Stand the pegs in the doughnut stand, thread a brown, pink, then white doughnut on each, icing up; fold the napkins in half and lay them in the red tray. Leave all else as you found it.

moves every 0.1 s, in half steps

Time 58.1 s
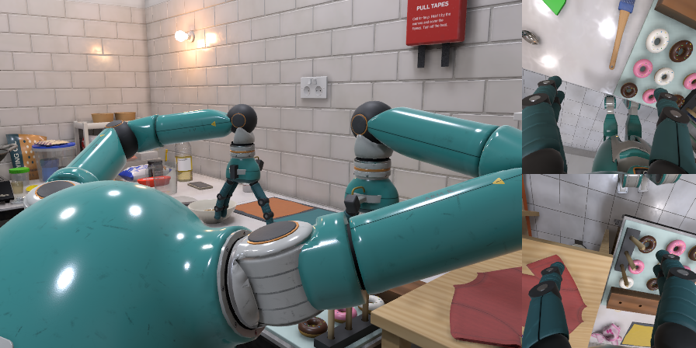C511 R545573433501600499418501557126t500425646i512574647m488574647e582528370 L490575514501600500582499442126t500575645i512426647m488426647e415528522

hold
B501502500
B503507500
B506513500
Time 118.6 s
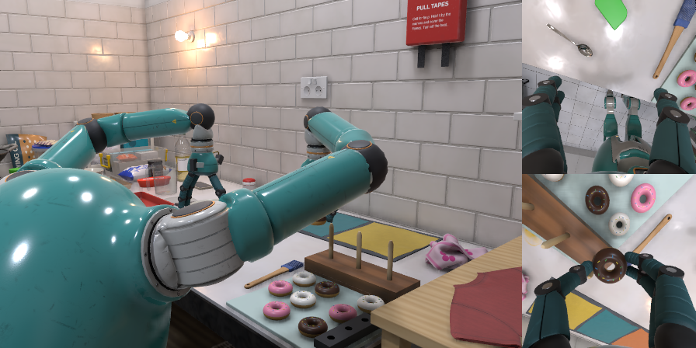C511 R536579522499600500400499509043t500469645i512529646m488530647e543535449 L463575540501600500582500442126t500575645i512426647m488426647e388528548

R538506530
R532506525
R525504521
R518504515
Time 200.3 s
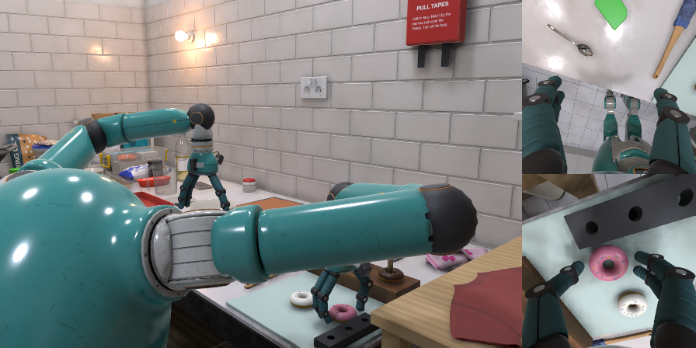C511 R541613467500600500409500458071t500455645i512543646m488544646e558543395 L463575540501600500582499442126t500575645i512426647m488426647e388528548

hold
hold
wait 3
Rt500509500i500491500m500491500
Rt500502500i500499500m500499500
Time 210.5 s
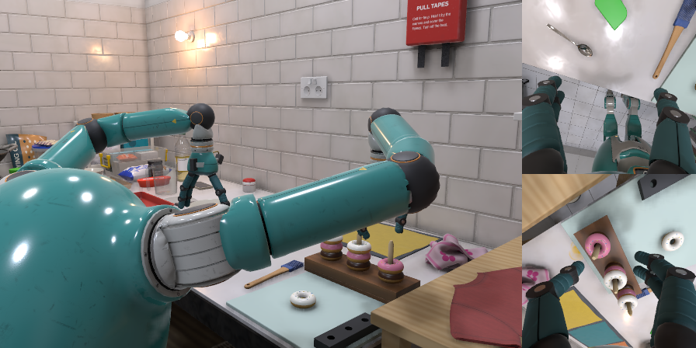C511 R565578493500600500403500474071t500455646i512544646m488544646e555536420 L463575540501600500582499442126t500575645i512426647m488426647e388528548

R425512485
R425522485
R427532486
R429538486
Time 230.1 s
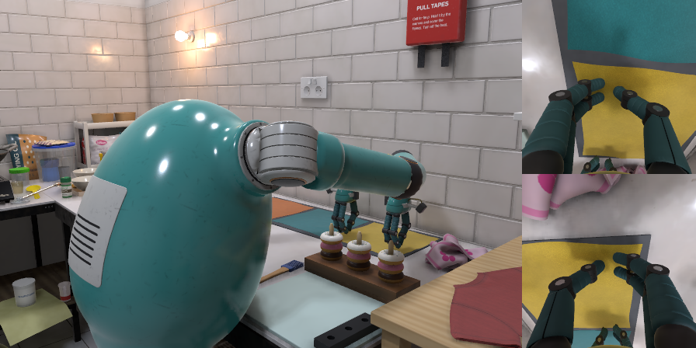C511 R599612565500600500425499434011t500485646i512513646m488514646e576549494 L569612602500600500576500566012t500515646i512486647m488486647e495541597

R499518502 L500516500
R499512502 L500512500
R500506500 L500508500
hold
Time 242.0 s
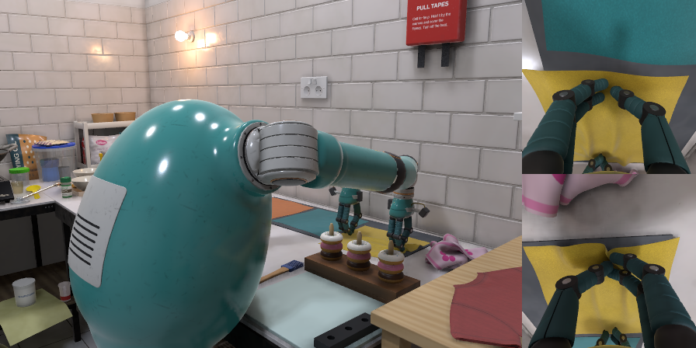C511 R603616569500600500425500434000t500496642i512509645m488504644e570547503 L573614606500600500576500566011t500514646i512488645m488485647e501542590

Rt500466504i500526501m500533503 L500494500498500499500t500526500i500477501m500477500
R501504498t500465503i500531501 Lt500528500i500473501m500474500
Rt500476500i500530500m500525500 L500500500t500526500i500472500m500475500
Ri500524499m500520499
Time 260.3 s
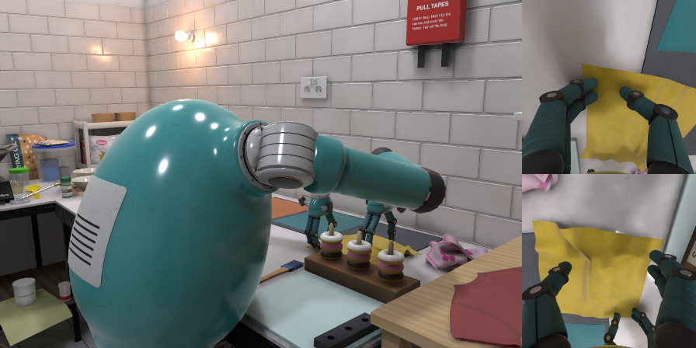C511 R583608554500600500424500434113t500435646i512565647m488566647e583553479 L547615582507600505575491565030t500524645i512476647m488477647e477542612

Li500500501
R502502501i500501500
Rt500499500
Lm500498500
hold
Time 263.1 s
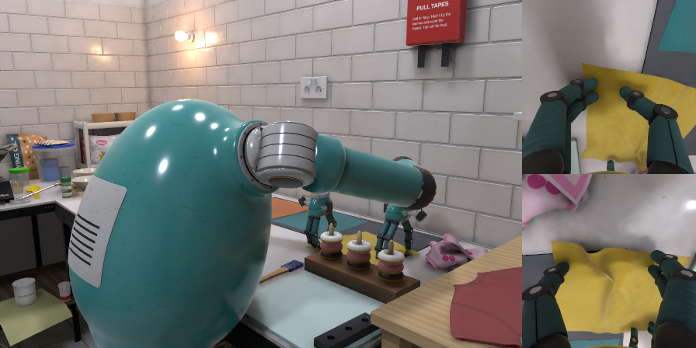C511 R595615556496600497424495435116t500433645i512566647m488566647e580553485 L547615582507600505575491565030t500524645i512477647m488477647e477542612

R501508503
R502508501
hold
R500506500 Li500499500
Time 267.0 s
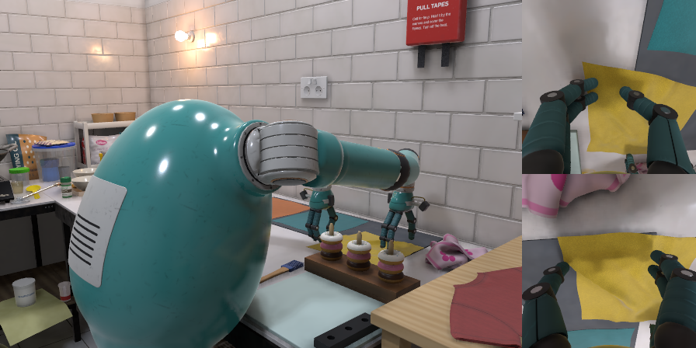C511 R601611567496600498424496435114t500434646i512565647m488565647e572546501 L548610582506600504576493565030t500524645i512477647m488477647e477540612

R493500489t500511500m500489500 L518500510497506503500
R492500487501502498500t500508500i500489500m500489500 L523498514496508505500
R492500487t500505500i500489500m500489500 L521498513496506505500
R492500485t500505500i500488500m500489500 L521498513497506503500
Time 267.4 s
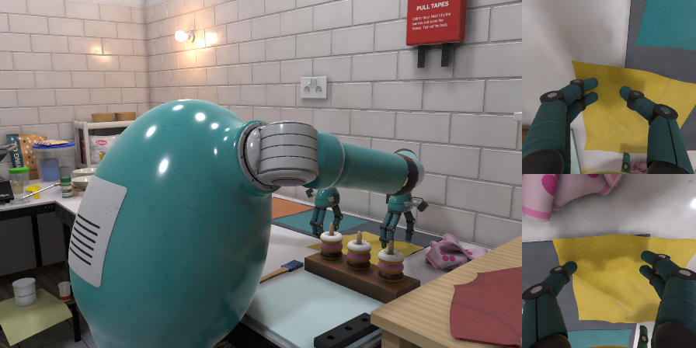C511 R600611565497600498424497435089t500445646i512551647m488551647e575548496 L552610585503600501578497562030t500524645i512477647m488477647e480540610

R490500486t500506500i500488500m500489500 L521500513499506504500
R490500486t500508500i500488500m500489500 L523500514498506506500
R491500489500502500500t500508500i500488500m500488500 L523498514496506505500
R491500489t500509500i500488500m500488500 L521498513497506503500
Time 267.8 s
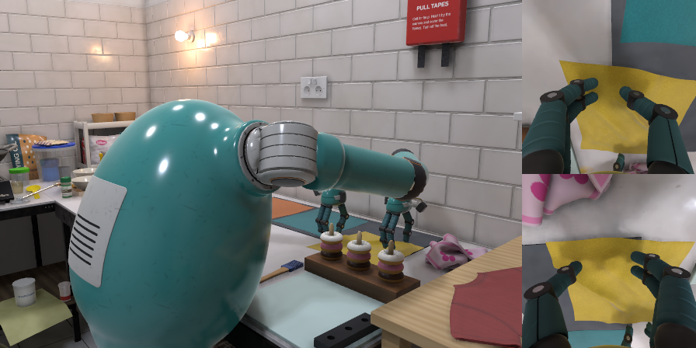C511 R598610562498600498423497436067t500453646i512537647m488538647e578549492 L557609588499600499581501558030t500524645i512477647m488477647e485540607

R491504489t500508500i500488500m500488500 L520500515499506504500
R491504489t500509500i500494500m500489500 L521504513
R491506489t500512500i500494500m500494500 L520504511500502500500
R492506491t500512500i500496500m500496500 L519506513
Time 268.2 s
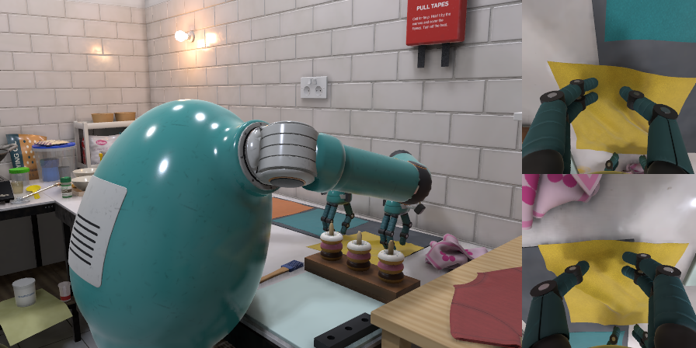C511 R596611560498600498423497436044t500464646i512526647m488525647e579551488 L561610591497600498583503556030t500524645i512477647m488477647e489540603

R494506492i500499500 L519506513
R494504494t500506498i500493498m500493498e505498491 L518506510
R496504494t500504500i500499500m500499500 L512504508
Rt500507499i500495499m500495499 L505502504
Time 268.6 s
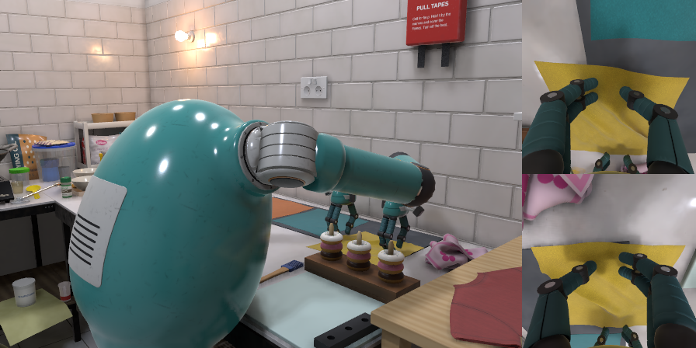C511 R595612558498600498423497436030t500474645i512521646m488521646e580551486 L564611593497600498583503556030t500524645i512477647m488477647e492541601

Rt500513497i500491498m500492498 L501502503
Rt500500501i500502500m500502500
Rt500496501
hold
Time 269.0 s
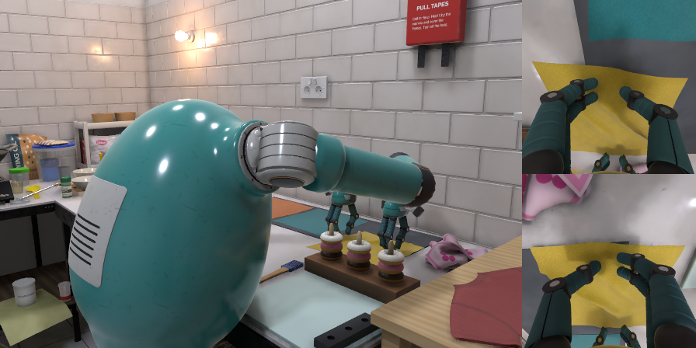C511 R594612558498600498423497436024t500478645i512520646m488520646e580551486 L565611593498600498583503556030t500524645i512477647m488477647e492541601

hold
hold
hold
R500506500 L500506500
R498512499 L500512500
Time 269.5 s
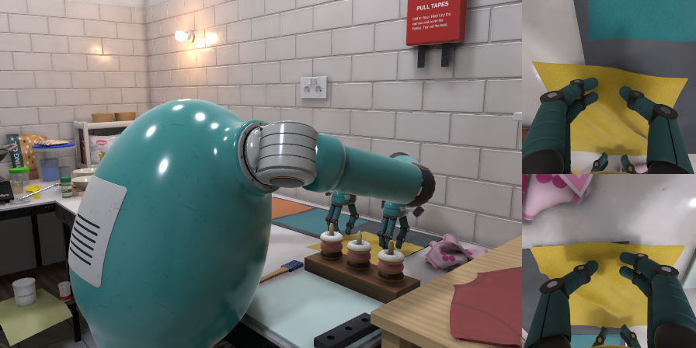C511 R594613558498600498423497436030t500476645i512523646m488523646e580551486 L565611593498600498583503556030t500524645i512477647m488477647e492541601

R499516497 L500516500
R498514499 L500516500
R500514500 L501516498
R500514500 L501514498
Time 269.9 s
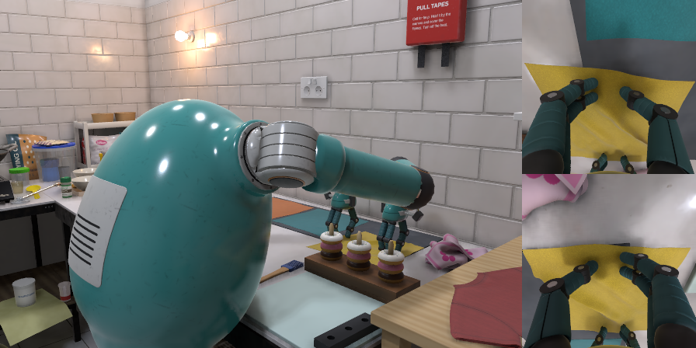C511 R594615558498600498423497436030t500476645i512523646m488523646e580553486 L565614593498600498583503556030t500524645i512477647m488477647e492543600

R498510499 L501510498
R499510497 L499512497
R499510497 L499512497
Lt500502501
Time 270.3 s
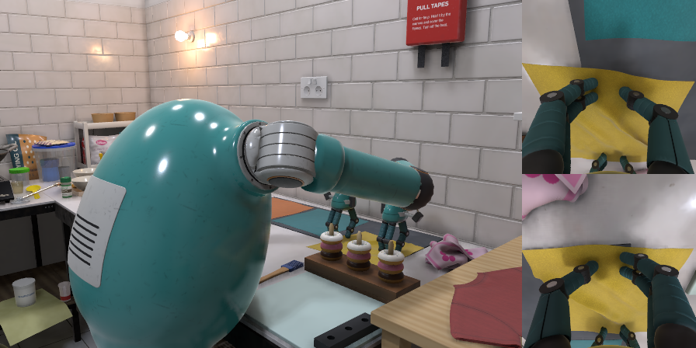C511 R594616558498600499423498436029t500476645i512523646m488523646e579553486 L565615593498600499583502556029t500523645i512476647m488477647e492543600

Li500501500
Rt500501500i500499500m500499500
Rt500505499i500496499m500496499 Lt500498501i500505500m500504500
Rt500510497i500493498m500492498 Lt500497501m500505500
Rt500514495i500489497m500490497 Lt500496501i500506500m500505500
Rt500514496m500492498 Lt500501500i500501499m500505500
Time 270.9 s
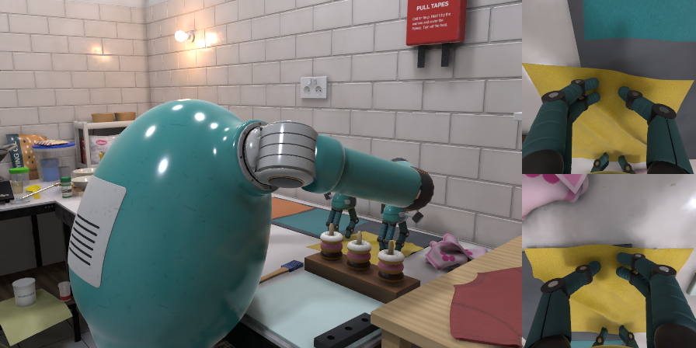C511 R594616558498600499423498436017t500482643i512517644m488516645e579553486 L565615593499600499583502556025t500522645i512478647m488481647e492543600

Rt500510497i500493498m500493498 Lm500505500
Rt500505499i500493499m500495499 Lm500505500
Rt500504499i500493499m500495499 Lm500505500
Rt500503500i500493500 Lt500501501m500505500
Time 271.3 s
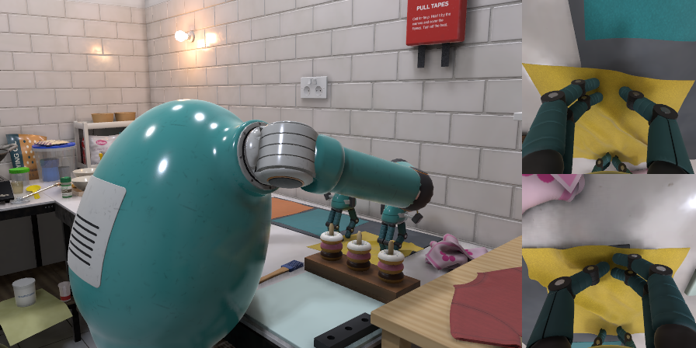C511 R594617558498600498423497436002t500492640i512513643m488509643e579554486 L565615593498600499583502556025t500523645i512479646m488484647e492543600

Rt500494506i500508504m500503504 Lt500499500i500501500m500502499
Rt500494506i500509503m500503504 Lt500493498i500505499m500506498
Rt500497504m500501503 Lt500487496i500510497m500510496
Rt500501502m500498501 Lt500486495i500510497m500510496
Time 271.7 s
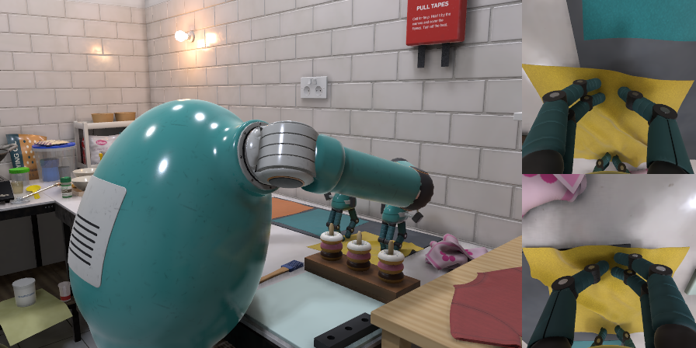C511 R594616558498600498423497436004t500492644i512516645m488510646e579553486 L565615593499600499583502556017t500520644i512483645m488489645e492543600

Rt500501502m500497501 Lt500487496i500508498m500508497
Rt500502501m500496500 Li500505499m500506499
Rt500504501m500495500 Lt500495499i500505499
Rm500494499 Lt500496500m500504500
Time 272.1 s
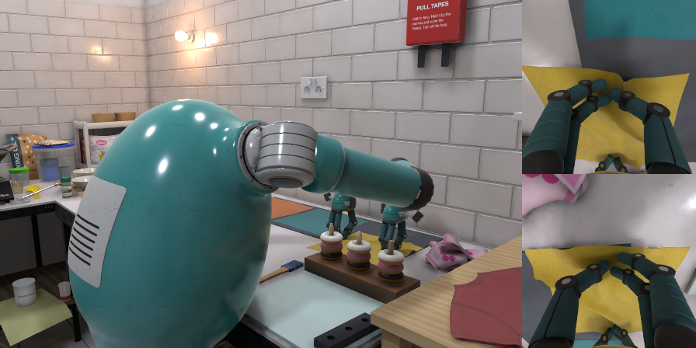C511 R594616558498600499423498436003t500493645i512520646m488508647e580553486 L565616593498600498583503556000t500508641i512490643m488497643e492543600

R500502500t500505500m500495500 L502502501i500505499m500504499
Rm500495500 Lt500496499i500504500m500505499
Rt500502499m500499499 Lt500496499m500506499
Rt500508496i500495499m500494497 Lt500496499i500503500
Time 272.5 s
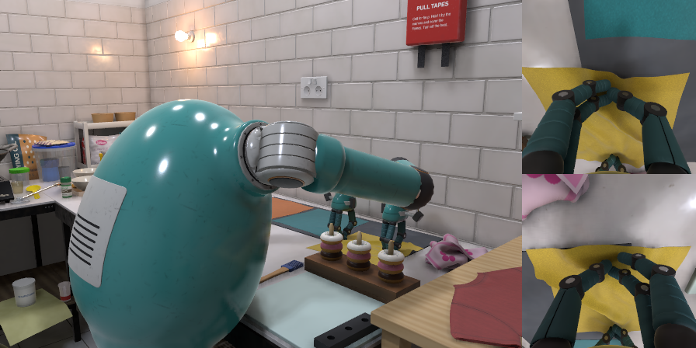C511 R594616558498600498423497436000t500496646i512520646m488504647e579553486 L565616593498600498583503556000t500505641i512495643m488498643e493543600

Rt500514493i500490498m500490495 Lt500496499i500503500m500506498
R500500500t500516491i500488496m500487494 L499502502t500495499i500504500m500507498
R500496500i500492497 L499498502t500495498i500504499
R500492500t500512493 L499494502t500505504i500496503m500498503
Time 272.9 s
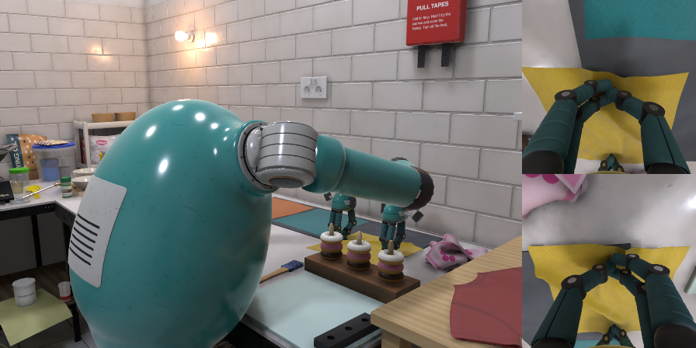C511 R594616558498600498423497436000t500501643i512511644m488504647e580553486 L565615593498600498583503556000t500504642i512496644m488499644e492543600

R500490500t500511494i500497499 L500490500t500503504i500499503m500500502
R498492499 L501488498t500502503m500501501
R498496499 Lt500498501i500503501
Rt500507494m500488494 Lt500496501i500505500m500502500
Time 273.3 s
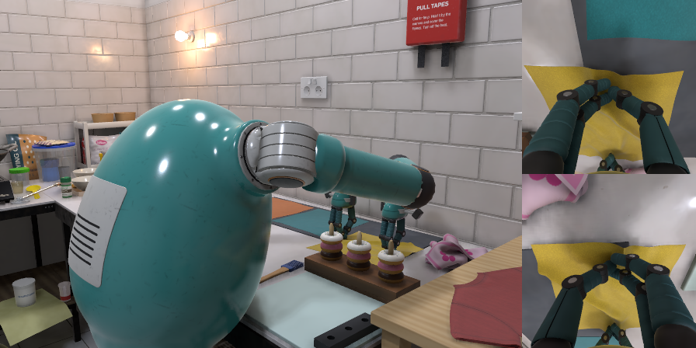C511 R594614558498600498423497436000t500502643i512511644m488504647e580552486 L565613593498600498583503556000t500507645i512495647m488498647e492542600

Lt500498499i500502499m500500499
R500500500 L500500500t500499499i500501499m500500499
Rt500500498i500502500m500496497 L500498500t500505500i500495500m500494500
R502498501t500481503i500514503m500515501 Lt500518501i500482501m500486500
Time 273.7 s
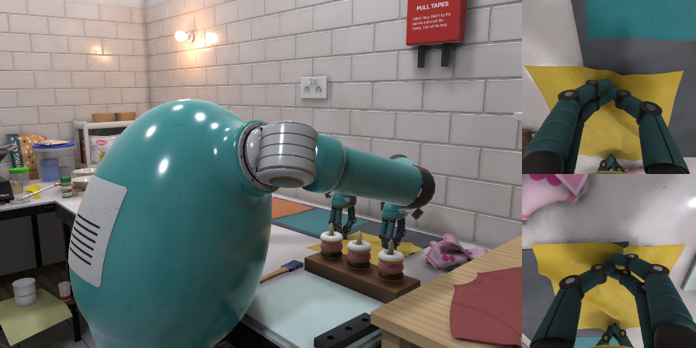C511 R594614558498600498423497436000t500500643i512510643m488504646e580552486 L565613593498600498583503556000t500506645i512495647m488496647e492542600

R502498501499500502500t500466503i500520503m500527501 L500498500499498502500t500523501i500477500m500473500
R501496503t500470503i500522503m500525502 L501496498t500524500i500475500m500478500
R501496503497500501500t500478500i500515501m500521500 L501496498499498502500t500516499i500482499m500480499
R501498503497500501500 L501496498m500489500
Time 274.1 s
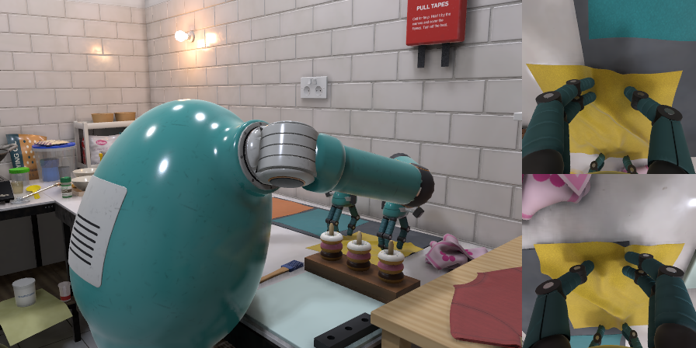C511 R594613558497600497423496436046t500467646i512532647m488529647e580551487 L565612593497600498582504557046t500533646i512469647m488471647e493541600

R502498501t500495500 Lm500493500
R502498501499500502500t500499500 L500498500499498502500
R502498501499500502500 L500496500
R502498501
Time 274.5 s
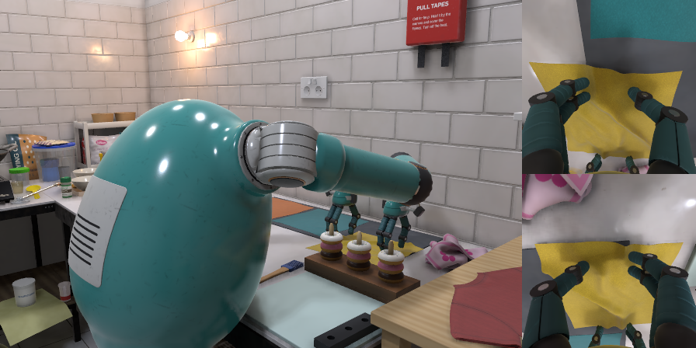C511 R595612559495600497423494436055t500463645i512535647m488536647e579551488 L565611593495600497582505558054t500536645i512464646m488465647e493541599

R502496501499500502500 L500498500497498501500
R502496501 L500498500
hold
hold
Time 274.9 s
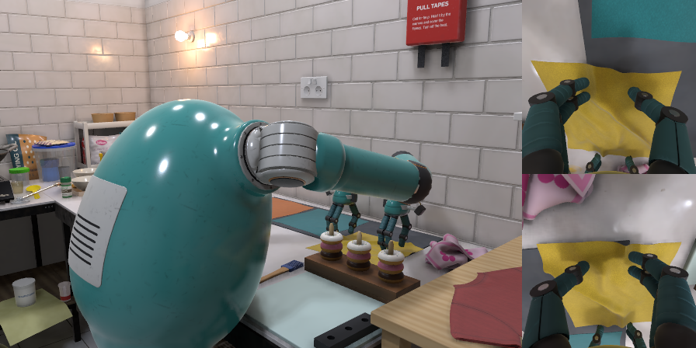C511 R595612559494600496423493436055t500463645i512535647m488536647e579550489 L565611593495600496581506558055t500536645i512464646m488465647e494541599

hold
R502504501497500501500 L500502500499498502500
R501508503497500503500 L500506500499498504500
R501510503497500503500 L502508501497498503500
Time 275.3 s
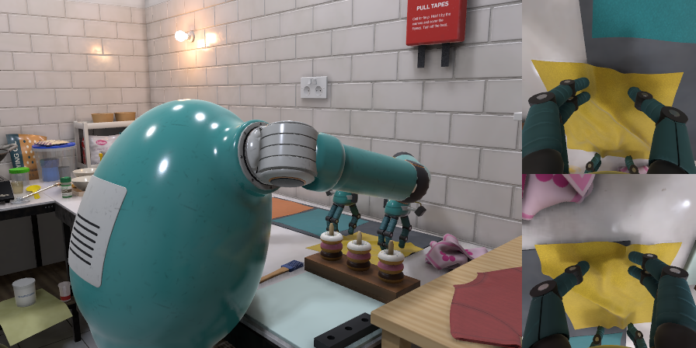C511 R595613559493600495424491436055t500463645i512535647m488536647e578550490 L565612593493600496580508559055t500536645i512464646m488465647e494541598

R502508501497500503500 L502508501497498503500
R502508501497500503500 L502508501499498504500
R500508500497500503500 L502506501499498504500
R500508500499500504500 L502506501497498503500
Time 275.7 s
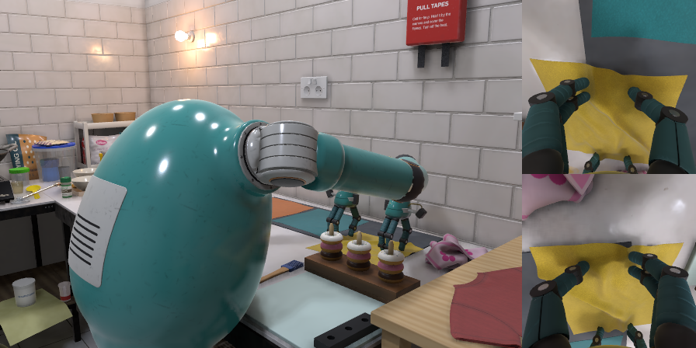C511 R595614559491599492424488436055t500463645i512535647m488536647e577550493 L565613593491599494579511560055t500536645i512464646m488465647e496542596

R502508501499500504500 L502506501497498503500
R502508501 L500506500499498504500
R499506502497500501500 L500504500
L500504500499500502500
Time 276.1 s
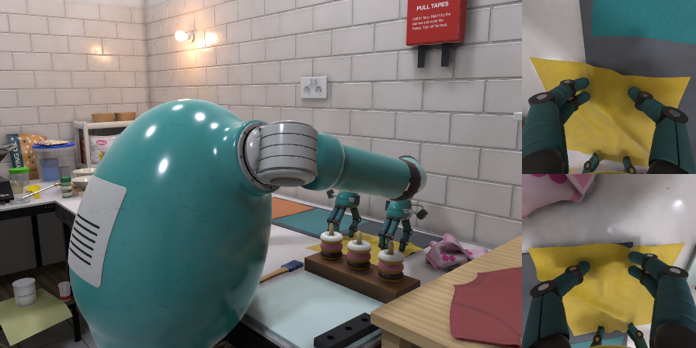C511 R596615559489599492424486437054t500464645i512535647m488536647e575550494 L565614593489599492578513561055t500536645i512464646m488465647e498543594

R498506499
Lt500501501
hold
Rt500499501
R496506499 L498504499
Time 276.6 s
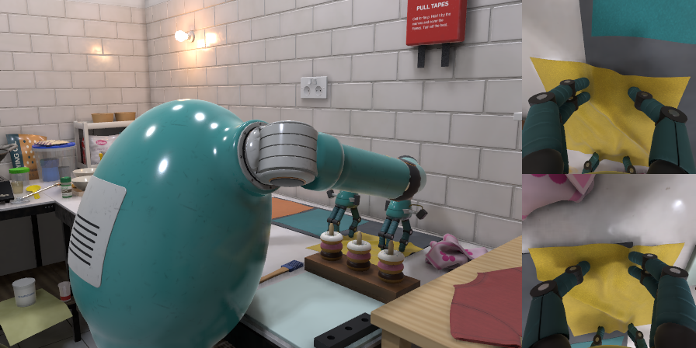C511 R596615559490599492424487437054t500464645i512535647m488536647e575550494 L565614593489599492578513561055t500536646i512464646m488465647e498543594

R493506496 L495506496
R490506492 L491506495
R488506492 L490506492
R487508489 L488506492
